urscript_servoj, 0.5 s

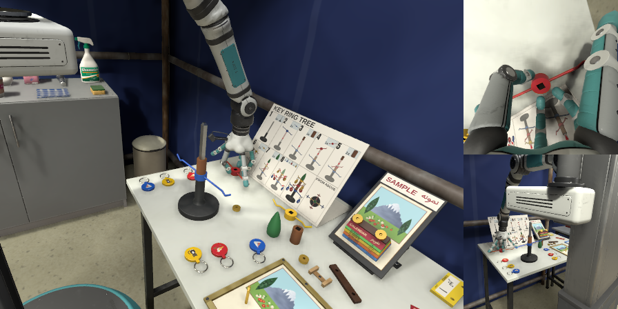R joints 5 80 70 5 27 -3, 665 -46 785, 6 4 -100, 99 -12 5, 45, tips 0 -30 147, 111 -36 131, 17 24 147, -18 25 147, -110 -36 131. Torso joints 879. Base. Camera 35 -673 1291, 62 64 -45, 76 -64 11
servoj([0.0943, 1.4012, 1.2138, 0.0912, 0.4741, -0.0564])
rq_move(183)
set_thumb([0.000, -0.030, 0.147])
set_index([0.111, -0.036, 0.131])
set_middle([0.017, 0.024, 0.147])
set_ring([-0.018, 0.025, 0.147])
set_little([-0.110, -0.036, 0.131])
set_torso([0.879])
set_base([0.000, 0.000, 0.0000])

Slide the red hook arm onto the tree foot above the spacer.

servoj([0.0924, 1.4225, 1.1949, 0.0920, 0.4698, -0.0555])
rq_move(226)
set_thumb([0.000, -0.020, 0.147])
set_index([0.113, -0.037, 0.129])
set_middle([0.011, 0.016, 0.147])
set_ring([-0.011, 0.016, 0.147])
set_little([-0.112, -0.037, 0.130])
